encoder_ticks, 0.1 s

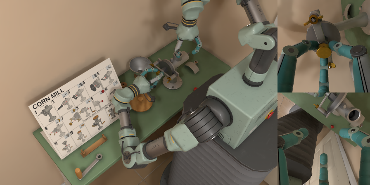R joints 118 24 -91 116 -97 107 -40, 370 -59 339, 0 0 -100, 13 -99 0, 68, tips 0 -42 146, 37 21 146, -36 21 147. L joints 25 27 -30 98 -85 71 104, 450 7 159, 0 -100 -3, -25 3 -97, 25, tips 0 20 147, 17 -10 147, -19 -10 147. Torso joints 383. Base. Camera -194 713 1227, 46 -41 -79, -66 -75 0
3393,2321,1015,3370,948,3267,1592,68,0,-42,146,37,21,146,-36,21,147,2333,2357,1708,3163,1080,2860,3227,25,0,20,147,17,-10,147,-19,-10,147,383,0,0,2048

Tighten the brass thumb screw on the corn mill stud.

3393,2321,1015,3369,948,3267,1592,68,0,-42,146,37,21,146,-36,21,146,2331,2352,1713,3160,1078,2865,2876,8,0,-10,128,-17,10,120,16,9,120,383,0,0,2048
